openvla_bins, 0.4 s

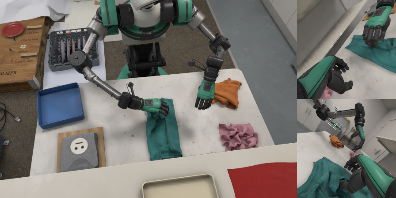R 61 59 1181, 39 47 79, 92 -26 -30, 41, tips 15 20 124, 21 75 125, 4 77 125, -12 76 122, -28 78 109. L 256 14 1144, -1 53 85, 31 -80 51, 36, tips 15 -22 124, 21 -72 126, 4 -72 126, -13 -72 122, -28 -74 110. Base. Camera 1093, 2 -53 -85

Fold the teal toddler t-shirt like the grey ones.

127 128 129 128 128 128 116 128 130 128 128 128 128 128 127 128 128 126 128 128 126 128 128 128 128 128 128 128 95 128 128 128 128 128 128 128 128 128 128 128 128 128 128 128 128 128 128
